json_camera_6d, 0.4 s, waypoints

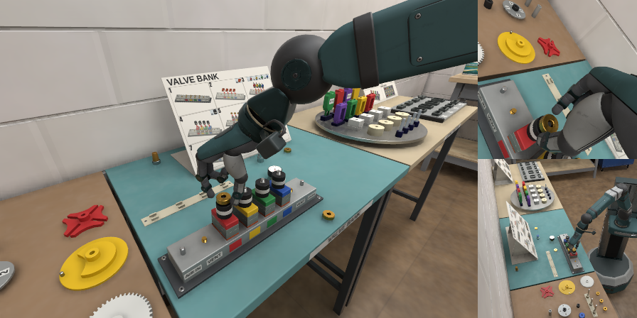R -29 63 394, 2 88 48, -90 -19 39, 19, tips 15 23 125, 15 71 126, 7 43 74. Base. Camera 360, -2 -88 -47
{"arm": {"position": [-0.029, 0.063, 0.394], "rotation": [-0.431, 0.436, -0.790, -0.902, -0.189, 0.388], "gripper": 0.019, "thumb": [0.015, 0.023, 0.125], "index": [0.015, 0.071, 0.126], "middle": [0.007, 0.043, 0.074]}, "base": [0.000, 0.000, 0.000]}

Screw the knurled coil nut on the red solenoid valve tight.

{"arm": {"position": [-0.029, 0.062, 0.391], "rotation": [-0.430, 0.436, -0.791, -0.902, -0.189, 0.387], "gripper": 0.020, "thumb": [0.015, 0.023, 0.125], "index": [0.015, 0.072, 0.126], "middle": [0.007, 0.044, 0.074]}, "base": [0.000, 0.000, 0.000]}
